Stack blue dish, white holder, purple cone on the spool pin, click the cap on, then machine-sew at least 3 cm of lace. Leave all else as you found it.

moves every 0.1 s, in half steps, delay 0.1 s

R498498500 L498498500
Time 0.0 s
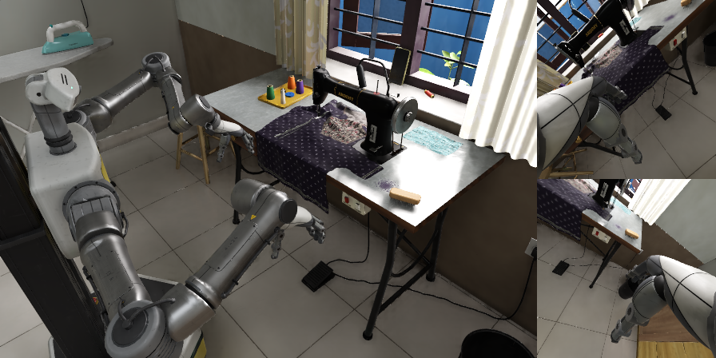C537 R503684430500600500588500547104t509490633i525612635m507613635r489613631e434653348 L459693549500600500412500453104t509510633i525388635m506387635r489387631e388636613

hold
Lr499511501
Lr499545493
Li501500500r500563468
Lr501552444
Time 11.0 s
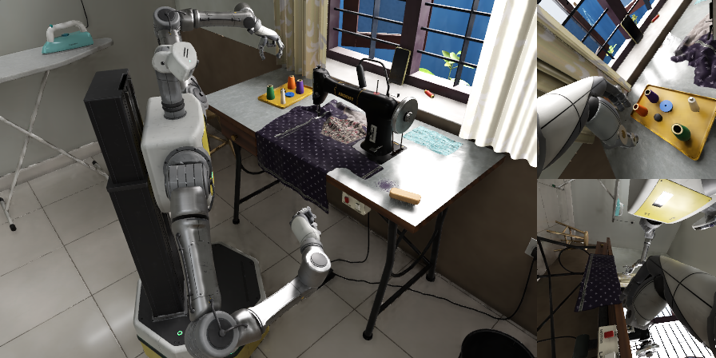C537 R522721493550529582431455557000t522548587i519552635m506547580r489544571e452710383 L495664711499600510404502472055t513485634i525414635m507413635r489457571e394608659

L518516487498472499500
L521520485498466499500
L521522485498464499500
L521524485500464498500
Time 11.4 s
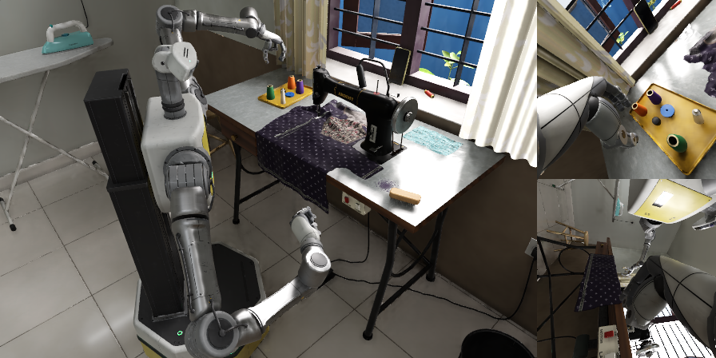C537 R522721493550529582431455557000t522548587i519552635m506547580r489544571e452710383 L499668708498600507412501453055t513485634i525414635m507413635r489457571e396606659

L523524484499464496500
L523522484497464497500
L523522484497462497500
L523524486497462497500
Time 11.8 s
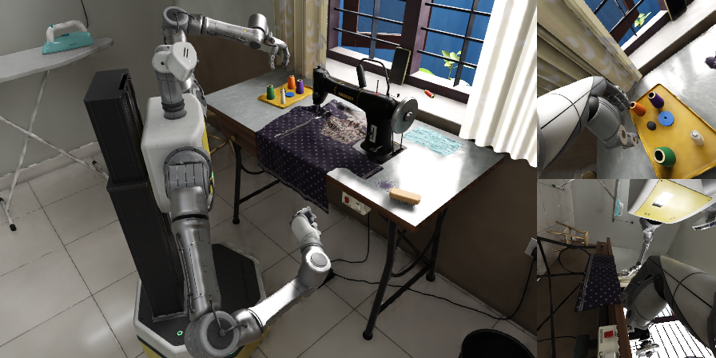C537 R522721493550529582431455557000t522548587i519552635m506547580r489544571e452710383 L504673705497600505428502431055t513485634i525414635m507413635r489457571e401609662

L521524487499464496500
L521524485500464498500
L521522485500464498500
L521522485497464497500
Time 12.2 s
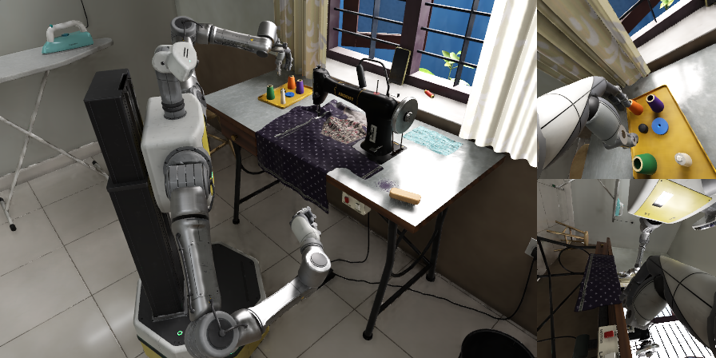C537 R522721493550529582431455557000t522548587i519552635m506547580r489544571e452710383 L510679702498600504450502414055t513485634i525414635m507413635r489457571e407620668

L521522485497464497500
L521522485500466498500
L518518487500472498500
L510512491500482500500
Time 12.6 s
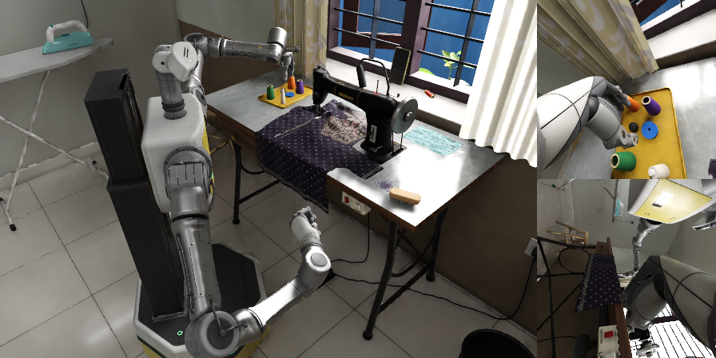C537 R522721493550529582431455557000t522548587i519552635m506547580r489544571e451710383 L515684699501600502476502403055t513485634i525414635m507413635r489457571e418641676

L503504495500492500500
hold
L500498498500500500500
hold
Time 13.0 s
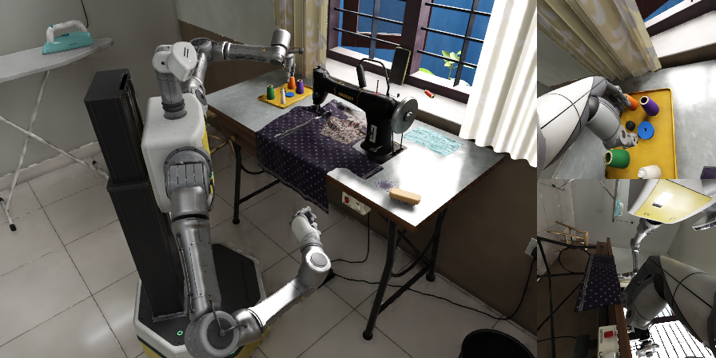C537 R522721493550529582431455557000t522548587i519552635m506547580r489544571e451710383 L516685699500600502480502402055t513485634i525414635m507413635r489457571e420643676

hold
hold
L498514499
L498534499
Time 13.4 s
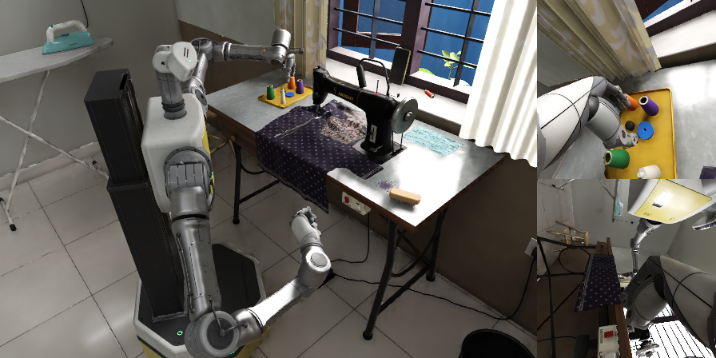C537 R522721493550529582431455557000t522548587i519552635m506547580r489544571e451710383 L516686699500600502480502402055t513485634i525414635m507413635r489457571e420644676

L498554499
L498562499
L500562498
L500552498
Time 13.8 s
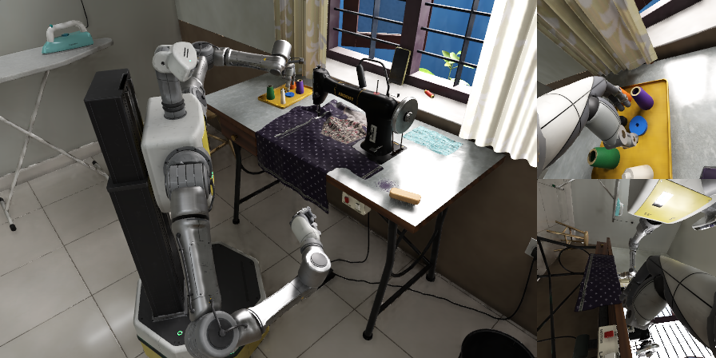C537 R522721493550529582431455557000t522548587i519552635m506547580r489544571e451710383 L516698699500600502480502402055t513485634i525414635m507413635r489457571e420647676

L498540499
L498528499
L498512499
hold
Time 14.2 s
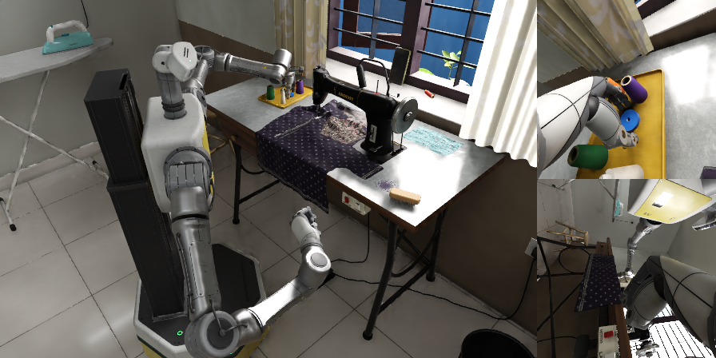C537 R522721493550529582431455557000t522548587i519552635m506547580r489544571e451710383 L516706699500600502480502402055t513485634i525414635m507413635r489457571e420652677

hold
Lt500498500i500502500m500502500
Lt501495500i500505500m500505500
Li500505500
Lt501495500i500505500m500505500
Lt501496500i500505500m500505500
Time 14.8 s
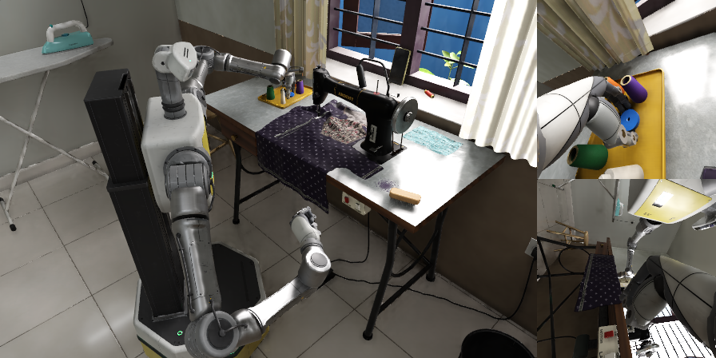C537 R522721493550529582431455557000t522548587i519552635m506547580r489544571e451710383 L516706699500600502480502402047t513481634i525418636m507418635r489457571e420652677

Li500505500m500505500
Lt501497500i500505500m500505500
Lt501496500i500505500m500505500
Lt500501500i500506500m500505500
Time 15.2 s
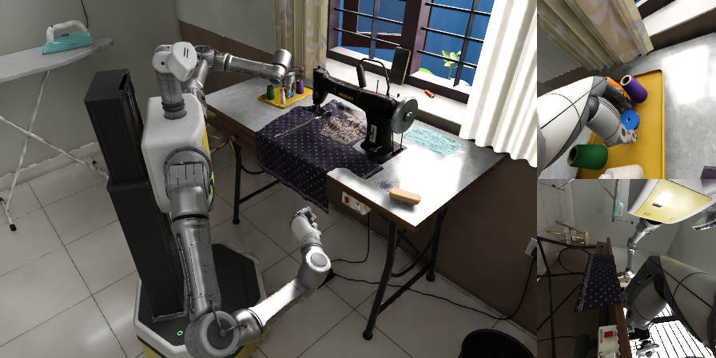C537 R522721493550529582431455557000t522548587i519552635m506547580r489544571e451710383 L516706699500600502480502402038t514478634i525424636m507424635r489457571e420652677

Lt500497500i500502500m500501500
L500500498t501490499i500503499m500502499r500500498
Lt501483497i499504498m499504498r500500497
Lt501484497i499505498m499505498r500500497
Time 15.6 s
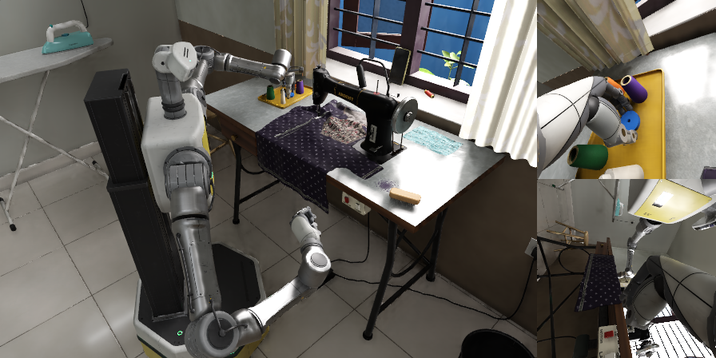C537 R522721493550529582431455557000t522548587i519552635m506547580r489544571e451710383 L516706699500600502480502402037t514479634i526426636m507425635r489457571e420652677

L498500500t501484497i499508498m500508498r500500497
Lt501485497r500500497
Lt501485497r500500497
Lt501485497r500499497
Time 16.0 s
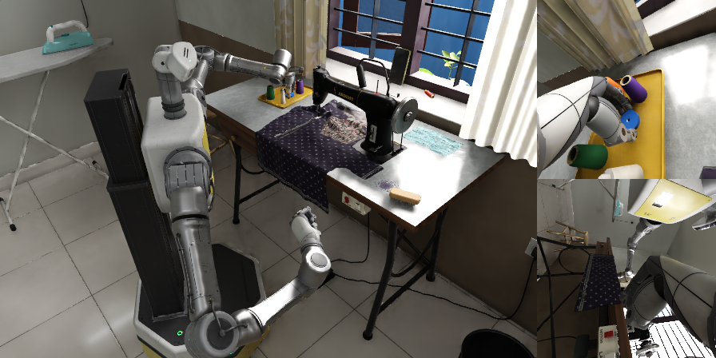C537 R522721493550529582431455557000t522548587i519552635m506547580r489544571e451710383 L516706698500600502480502402035t514477634i526426635m507425635r489457567e420652677

L498496500t501485497r500499497
L498474500t501485497r500499497
L500444498t501485497r500499497
L499414496t501485497
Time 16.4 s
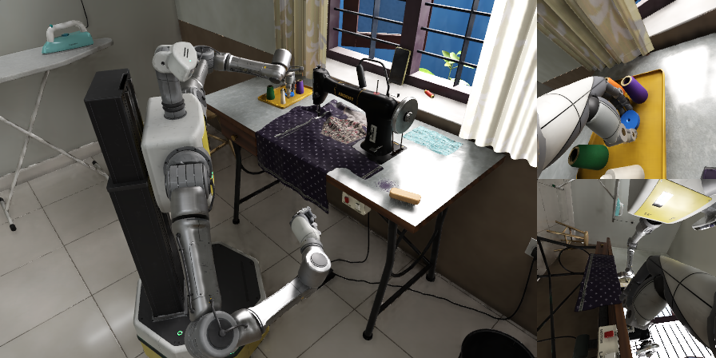C537 R522721493550529582431455557000t522548587i519552635m506547580r489544571e451710383 L516702699500600502480502402035t514477634i526426635m507425635r489455562e420649677

L497398497t501485497r500499499
L499392486500510502500t501485497r500498499
L501400471500520502500t501485497r500499499
L504416458502528501500t501485497
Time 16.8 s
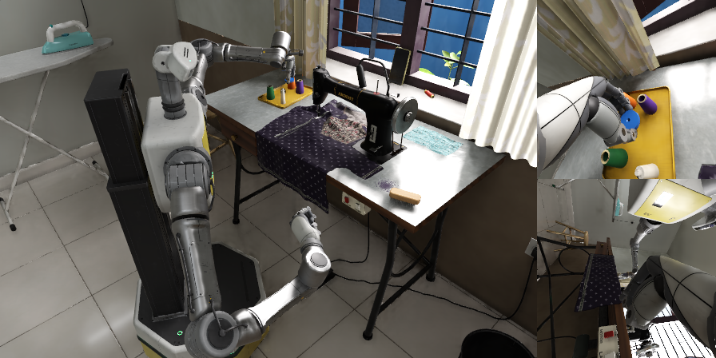C537 R522721493550529582431455557000t522548587i519552635m506547580r489544571e451710383 L516681697500600502475502403035t514477634i526426635m507425635r489453560e420641676

L505432452502534501500t501485497
L504438450500538502500t501485497
L504438448500538500500t501485497
L504438448500538500500t501485497
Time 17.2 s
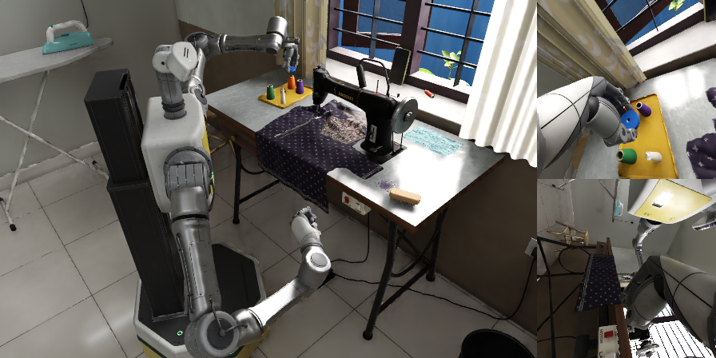C537 R522721493550529582431455557000t522548587i519552635m506547580r489544571e451710383 L518667687499600504451503413035t514477634i526426635m507425635r489453560e417635674

L505438445500538502500t501485497m499508497
L504438448500536502500t501485497
L504440448500536502500t501485497
L504438448500538500500t501485497i499507499
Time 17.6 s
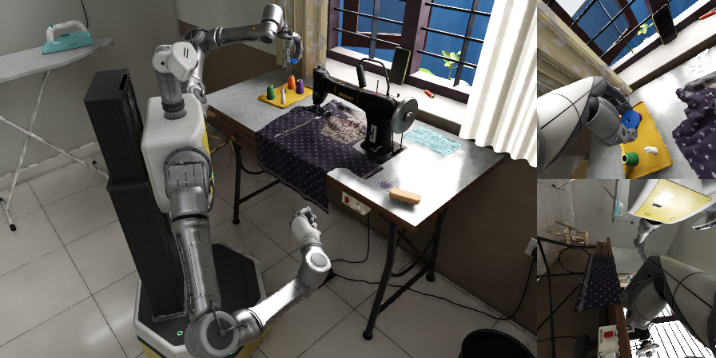C537 R522721493550529582431455557000t522548587i519552635m506547580r489544571e451710383 L519654675499600505429503430035t514477634i526426635m507425635r489454560e418633674

L506440447500538500500t501485497
L508444447500538502500t501485497
L512450448500536502500t501485497
L517456444500536500500t501485497
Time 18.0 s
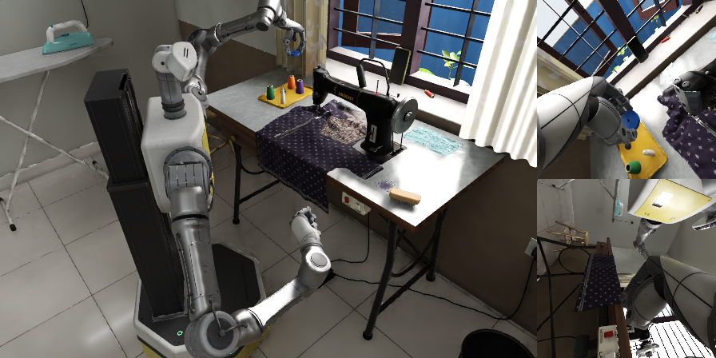C537 R522721493550529582431455557000t522548587i519552635m506547580r489544571e451710383 L520643665500600506414503450035t514477634i526426636m507425635r489454560e423634674

L521464443500538500500t501485497
L527472442500538500500t501485497
L533482441502536500500t501485497
L538490437502536500500t501485497
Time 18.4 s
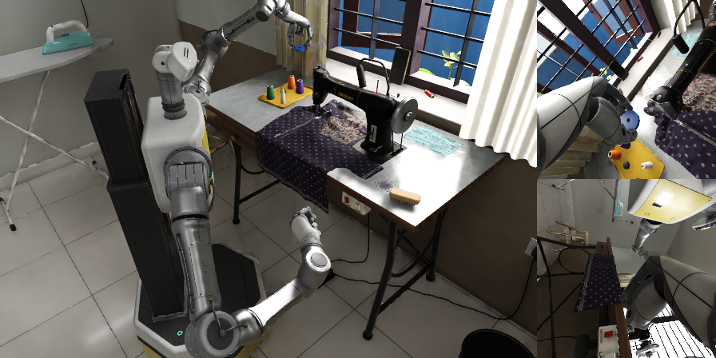C537 R522721493550529582431455557000t522548587i519552635m506547580r489544571e451710383 L526635653501600506403502476035t514477634i526426636m507425635r489454560e435637674

L542494436502538500500t501485497
L544496438502538500500t501485497
L544498438500536500500t501485497
L544498438500536498500t501485497
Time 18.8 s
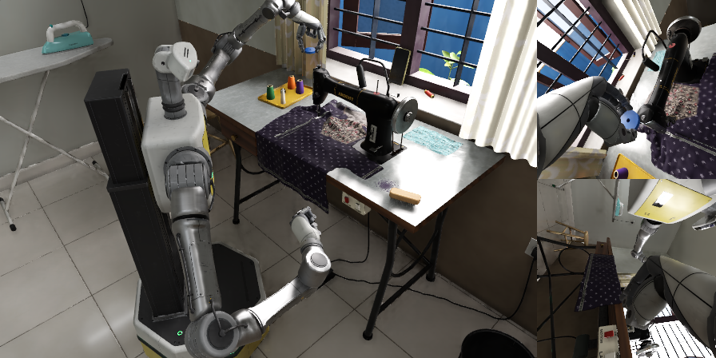C537 R522721493550529582431455557000t522548587i519552635m506547580r489544571e451710383 L535634640503600508400502504035t514477634i526426636m507425635r489454560e450640671

L544498436501538498500t501485497
L544500436501538498500t500485497
L544498438501536498500t500485497
L544498438502536500500t500485497
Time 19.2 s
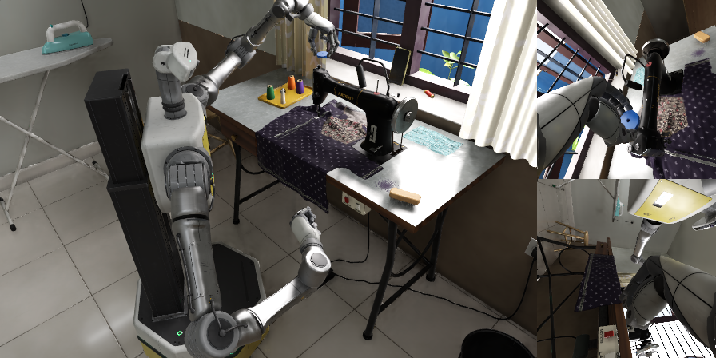C537 R522721493550529582431455557000t522548587i519552635m506547580r489544571e451710383 L547634625506600508406503535035t514477634i526426636m507425635r489454560e468643664

L544498438502538500500t500485497m500507498
L544498438501538498500t500485497
L544500438501536498500t500485497
L548500435500536498500t500485497
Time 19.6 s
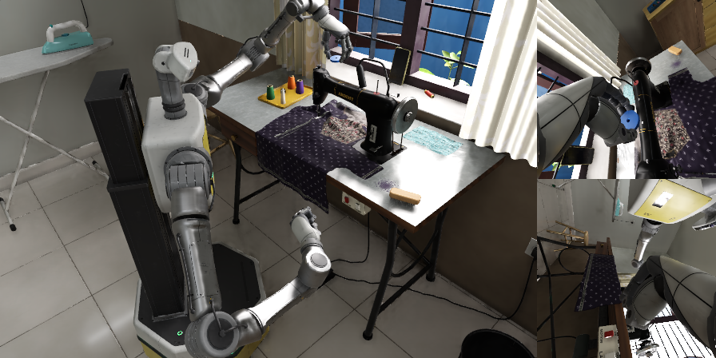C537 R522721493550529582431455557000t522548587i519552635m506547580r489544571e451710383 L558634611508599508420502560035t514477634i526426636m507425635r489454560e481643655

L551500432500536498500t500485497
L561504430501530498500t500485497
L571510427501524498500t500485497
L575516428501514498500t500485497
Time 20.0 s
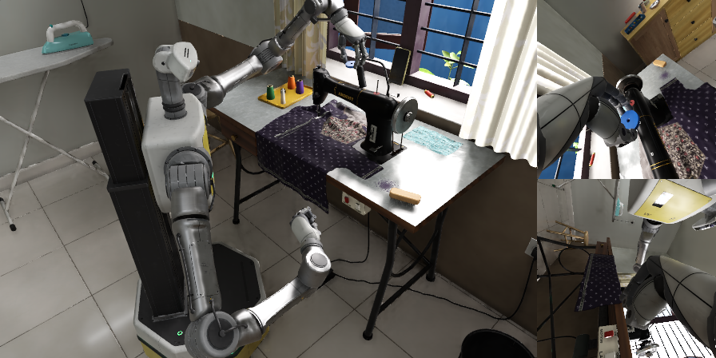C537 R522721493550529582431455557000t522548587i519552635m506547580r489544571e451710383 L571635596510599506437502577035t514477634i526426636m507425635r489454560e495641641

L573518435500506498500t500485497
L558514451t500485497
L541510467t500485497
L519504485t500485497
